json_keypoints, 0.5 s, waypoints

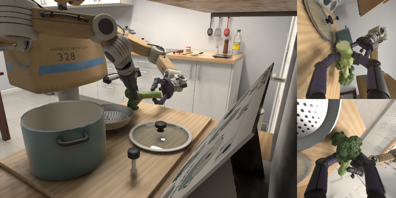R 425 -9 96, -15 62 -77, -57 58 58, 7, tips 0 -12 145, 0 12 145. L 472 41 92, 1 -100 3, -24 2 97, 21, tips 0 18 145, 0 -20 146. Base. Camera 870 -644 341, -50 80 -32, 85 53 2
{"right": {"points": [442.7, -84.0, 188.3, 432.7, -16.9, 88.3, 417.2, -1.1, 104.2], "thumb": [0.0, -11.9, 145.1], "index": [0.0, 11.9, 145.3]}, "left": {"points": [470.5, 160.9, 89.0, 467.2, 41.4, 112.4, 477.1, 40.4, 72.3], "thumb": [0.0, 18.4, 145.0], "index": [0.0, -19.6, 146.2]}, "base": [0.0, 0.0, 0.000]}

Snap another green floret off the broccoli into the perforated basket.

{"right": {"points": [439.4, -89.0, 190.4, 426.6, -20.1, 92.5, 415.3, -8.5, 104.2], "thumb": [0.0, 7.4, 135.3], "index": [0.0, -14.9, 130.4]}, "left": {"points": [473.4, 165.8, 88.5, 473.1, 46.1, 104.1, 479.5, 45.6, 78.5], "thumb": [0.0, -13.4, 127.2], "index": [0.0, 23.4, 120.3]}, "base": [0.0, 0.2, 0.000]}
